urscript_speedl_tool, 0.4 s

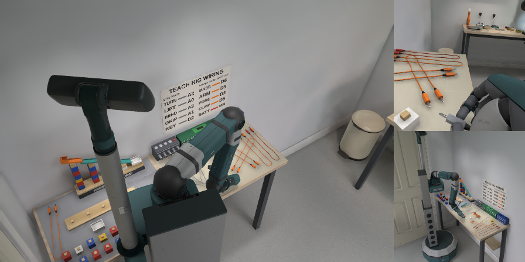R 179 1409 1040, -12 82 56, 98 0 21, 0, tips 18 36 106, 19 57 107, 7 44 63. Base. Camera 1449, 1 71 70, 100 -1 0

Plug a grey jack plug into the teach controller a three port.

speedl(in_tool([0.174, -0.146, 0.000, 0.27, -0.01, -0.40]), a=5)
rq_move(255)
set_thumb([0.003, 0.017, -0.010])
set_index([0.005, -0.015, -0.010])
set_middle([0.000, 0.000, 0.000])
set_base([0.000, 0.000, 0.000])
